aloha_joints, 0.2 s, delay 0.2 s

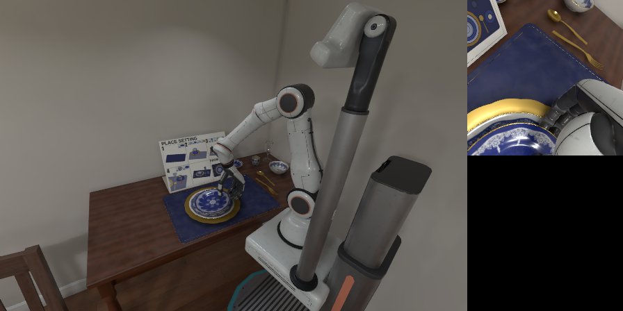R joints -8 12 125 -33 57 108, 492 30 54, 9 38 -92, -20 -90 -39, 29, tips 21 41 176, 29 92 177, 5 92 177, -17 92 172, -39 94 155. Torso joints 453. Base. Camera -213 643 770, 65 -61 -46, -67 -74 4
[-0.137, 0.207, 2.189, -0.576, 0.997, 1.877, 0.22, 0.021, 0.041, 0.176, 0.029, 0.092, 0.177, 0.005, 0.092, 0.177, -0.017, 0.092, 0.172, -0.039, 0.094, 0.155, 0.453, 0.000, 0.000, 0.000]

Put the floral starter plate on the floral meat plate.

[-0.281, 0.309, 2.110, -0.854, 1.218, 2.082, 0.39, 0.021, 0.031, 0.177, 0.029, 0.105, 0.178, 0.007, 0.108, 0.178, -0.018, 0.103, 0.172, -0.039, 0.106, 0.155, 0.453, 0.000, 0.000, 0.000]
